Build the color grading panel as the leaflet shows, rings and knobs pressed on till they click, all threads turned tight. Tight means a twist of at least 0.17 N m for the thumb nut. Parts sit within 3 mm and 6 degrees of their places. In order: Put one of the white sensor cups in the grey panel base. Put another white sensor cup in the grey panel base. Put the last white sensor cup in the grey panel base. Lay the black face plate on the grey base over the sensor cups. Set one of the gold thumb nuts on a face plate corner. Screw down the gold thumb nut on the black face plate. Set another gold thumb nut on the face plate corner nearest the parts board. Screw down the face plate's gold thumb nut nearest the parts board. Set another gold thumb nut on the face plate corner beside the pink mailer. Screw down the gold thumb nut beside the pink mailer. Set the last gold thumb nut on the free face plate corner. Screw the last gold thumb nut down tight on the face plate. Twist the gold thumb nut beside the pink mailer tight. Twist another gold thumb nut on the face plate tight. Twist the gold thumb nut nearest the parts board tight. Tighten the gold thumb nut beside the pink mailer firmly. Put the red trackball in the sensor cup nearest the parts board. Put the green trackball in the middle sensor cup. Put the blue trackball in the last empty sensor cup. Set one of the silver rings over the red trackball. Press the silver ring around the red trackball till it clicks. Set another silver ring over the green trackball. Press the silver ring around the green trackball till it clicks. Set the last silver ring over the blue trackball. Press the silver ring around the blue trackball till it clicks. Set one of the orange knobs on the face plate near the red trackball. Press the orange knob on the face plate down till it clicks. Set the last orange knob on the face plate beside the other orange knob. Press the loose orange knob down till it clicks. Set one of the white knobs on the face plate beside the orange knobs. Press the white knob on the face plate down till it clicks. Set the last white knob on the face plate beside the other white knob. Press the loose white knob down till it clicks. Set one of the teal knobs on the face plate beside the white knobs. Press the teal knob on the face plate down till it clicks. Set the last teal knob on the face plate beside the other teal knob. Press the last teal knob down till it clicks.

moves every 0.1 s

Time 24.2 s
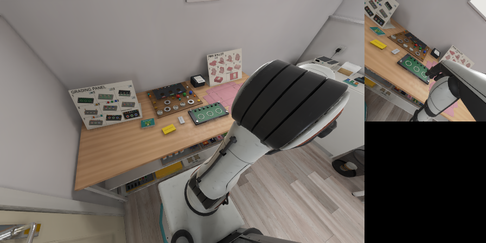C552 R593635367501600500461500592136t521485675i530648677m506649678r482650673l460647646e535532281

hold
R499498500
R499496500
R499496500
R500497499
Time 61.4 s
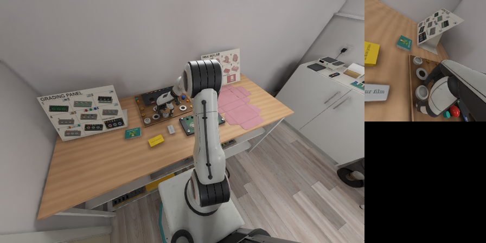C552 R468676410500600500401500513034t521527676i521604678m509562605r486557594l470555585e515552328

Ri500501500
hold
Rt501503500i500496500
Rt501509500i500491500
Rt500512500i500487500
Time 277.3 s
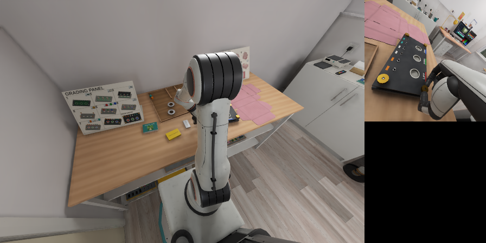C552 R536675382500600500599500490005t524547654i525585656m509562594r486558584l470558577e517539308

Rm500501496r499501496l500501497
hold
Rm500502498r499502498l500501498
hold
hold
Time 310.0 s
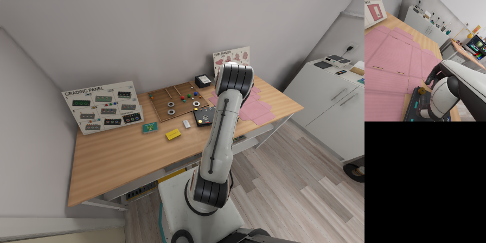C552 R597671427501600500600499505020t524538655i524596656m509561605r486557594l469555585e541557333

R499510500
R499507500
R500502499501500500500
R500500498
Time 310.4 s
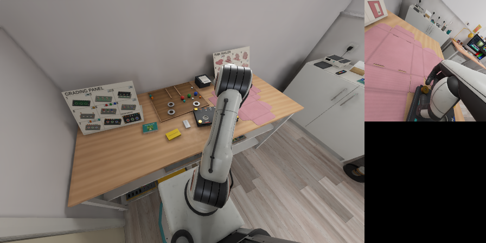C552 R597675428500600500600500505020t524538655i524596656m509561605r486557594l469555585e541559334

hold
Rt500502500i500497500
Rt500504500i500495500
Ri500495500
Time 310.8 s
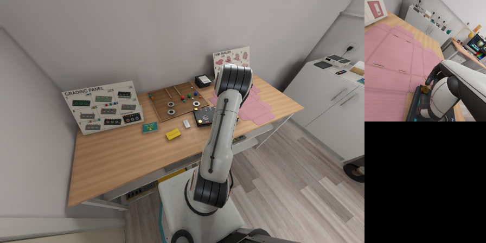C552 R597675428500600501600500505016t524540655i524593657m509561605r486557594l469555585e541558334

Rt500503500i500495500
Rt500502500i500495500
Rt500502500i500495500
Rt500498500i501495500
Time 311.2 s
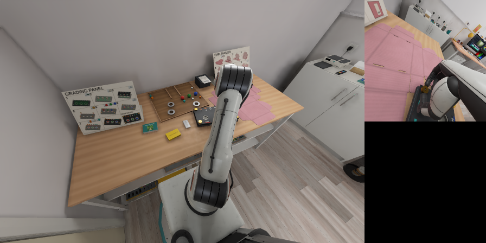C552 R597675428500600501600500505011t524542655i525587657m509561605r486557594l469555585e541558334

Rt501503499i501496498
Rm500500498r499500498l501500498
Rt500505498i500496498m500500497r499500497
Rr500500497l501501497
Rt500505499i500496499m500500498r500501497
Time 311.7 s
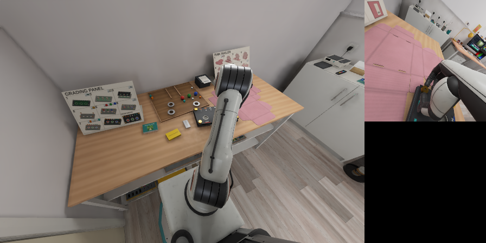C552 R597675428500600501600500505009t524543654i525585656m509561602r486557591l470556582e541558334

Rt501505499i501495499m500500498l500501498
Rt501506498i501494498m500500497r500500498
Rt501507498m500501497r500500498l500500498
Rt501508497i501493497m500501496r500501497l500500497
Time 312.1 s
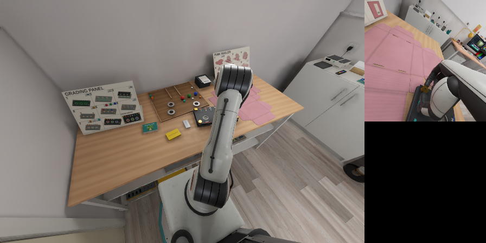C552 R597675428500600501600499505008t524543655i525584656m509562599r486558589l469557580e541558334

Rt501509497m500500496r500501496
Ri501492497m500500496l501501497
Rt501510497r500501497
Rt501510496i502491496m500501497r499501497l500501498
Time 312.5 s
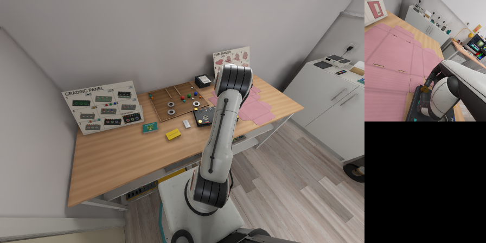C552 R597675428501600501600499505008t524544655i525584656m509562594r486559584l470558576e541558334

hold
R500500499500501500500t502512496i502490496m500501498r500501498l500501498
R499499500500508500500
R499499500500515500500t502513495i502489495m500500498r500501498
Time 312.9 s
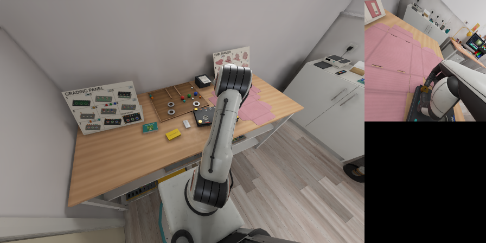C552 R597674428501600501600499500008t524544655i526584656m509564592r486560582l469559574e541559335

R499500500500518500500i502488495m500500499
R499499499500519500500t503514494i502488494
R499499499500520501500m500500501r500500501l501500501
R499500500499519501500t504515494i502487494m500499502l501499501
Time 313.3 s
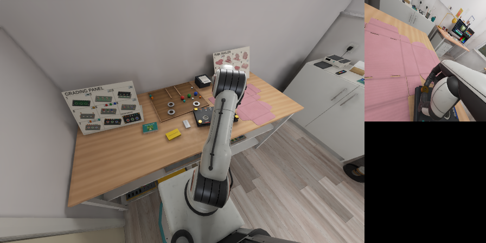C552 R597675428500600501596500473008t523545654i526584656m509564591r486560581l469559574e541566340

R499499500499517500500m500499502r500500502
R499499499500514500500t505516493i502486493m500500502l501499501
R499499499500512500500t506516493
R499499499500512500500t506517493i502485493
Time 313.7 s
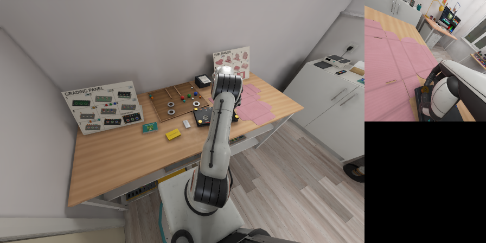C552 R597675428501600501588500453007t521545654i526584656m509563593r486560583l470558575e542572345

R499499499500513500500
R499499499500512501500t507518492i502484492
R499499500500509501500
R500499500500506500500t508519492i503483492m500500499r500500499
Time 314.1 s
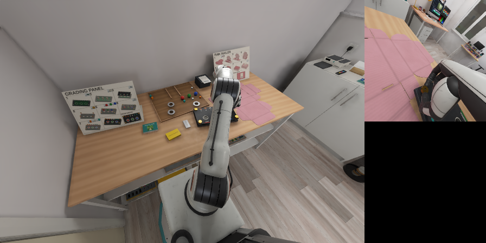C552 R596675428500600501579500439006t520546654i525584656m509563593r486560583l470558575e543578348

R500499500500505500500
R500499501500504500500t508520491l500501499
R500499501500504500500i503482491m500500499
R500499501500505501500
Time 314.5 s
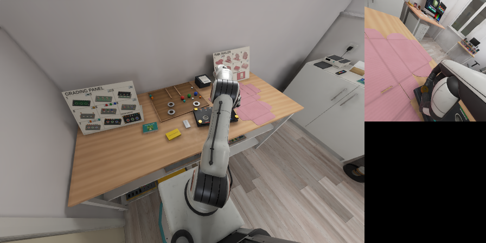C552 R596675428501600501575500434006t520546654i525583656m509563592r486560582l469558574e543580349

R501499501499507501500t509521490i504481490m500500499r499501499
R501499501499510500500
R500499501500512500500
R501499501500512500500t510522489i502479489m500500499r500500498l500500499
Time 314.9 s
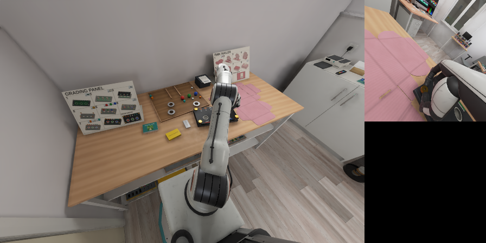C552 R596675428501600501565500424005t520547654i528583656m509563591r485561582l469559574e545586352

R501499501500509501500
R501499500500506501500t510523488m500501499
R501499500500505500500i501478488m500501499r500501499
R501499500500504500500t511524488l501501499
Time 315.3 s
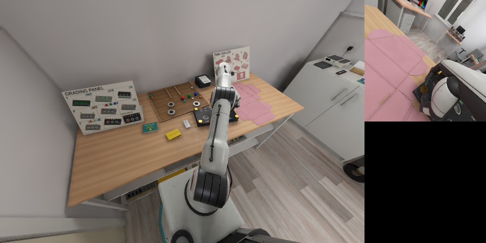C552 R596675428501600500557500418005t520547653i528583656m509564590r486561580l469559573e546592354

R500499499500500500500
hold
hold
hold
hold
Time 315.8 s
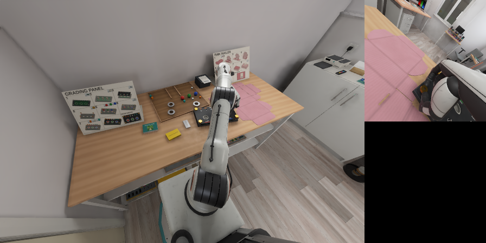C552 R596675428501600500557500418005t521547653i527583656m509564590r486561580l469560572e546592354

R500499499500500500500
hold
hold
hold
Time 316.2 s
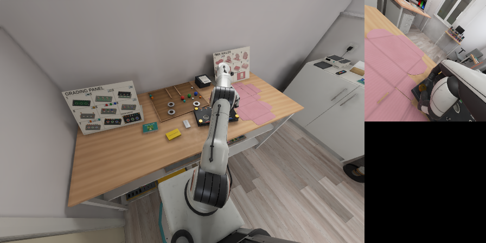C552 R595675428501600500557499418003t526549653i527581655m509564590r486561580l469560572e546592354

hold
Rt503512495i501489495
Rt500501500i500499500
Rt500499500i501501500
Rt500499500i501501500
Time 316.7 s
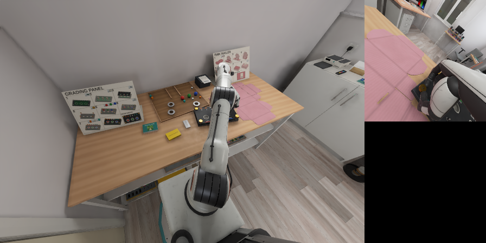C552 R595675428501600500557500418006t525546654i527583656m509564590r486561580l469560572e546592354

R502499499t501499499i500501499
Rt501498499i500502499r501500500l499500500
Rt500492502i498510500m500499505r501499502l499499502
Rt499490501i497514501m500498510r500500505l501497507
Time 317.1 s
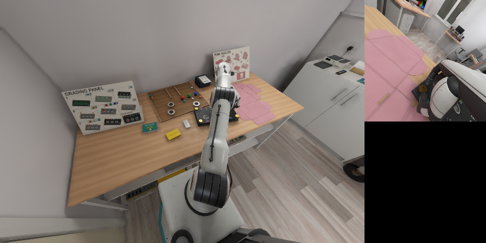C552 R596675428501600500557500418015t525541654i525590655m509563593r487560581l468559574e546592354

Rt499491501i498509501m500498511r499499506l501498505
Rt498494501m499500508r499499504l501498507
Rt499499500i500500501m499500505r500496506l501499506
Rr500497505l501498504
